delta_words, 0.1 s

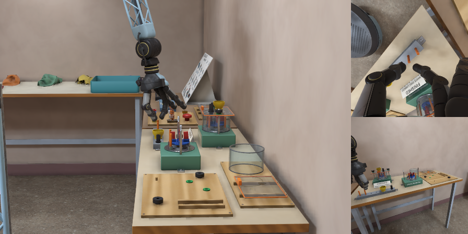R -71 402 2019, 14 99 -3, 73 -8 68, 16, tips 0 -21 176, 30 122 159, 0 18 178, -30 123 158. Camera 484, 0 20 98, 100 0 0

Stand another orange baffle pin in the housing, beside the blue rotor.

R left 1 down 1 away 3 tipaway 0t500500500i500504497m500499500r500502498
